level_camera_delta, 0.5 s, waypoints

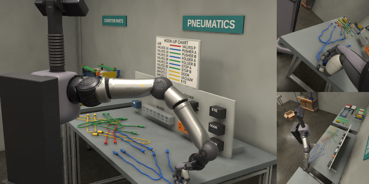R 162 637 1128, -18 98 -11, -53 0 85, 0, tips 15 30 92, 16 44 93, 6 38 52, -8 37 46. Base. Camera 1488, 0 23 97, 100 -1 0

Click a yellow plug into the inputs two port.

R499499500500500500551t498465513i497542512m500499510r500498508 B500500500
